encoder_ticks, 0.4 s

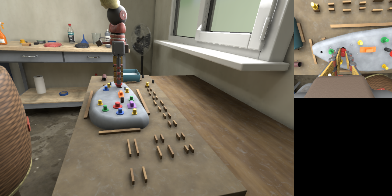R joints -10 20 38 88 0 34 33, 580 101 97, 0 0 -100, -39 -92 0, 15. Torso joints 270. Base. Camera 236 -586 326, 56 73 -39, 81 -59 5
1931,2272,2479,3053,2049,2431,2427,15,270,0,0,2048

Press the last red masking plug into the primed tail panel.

1932,2273,2480,3052,2049,2430,2425,0,270,0,0,2048
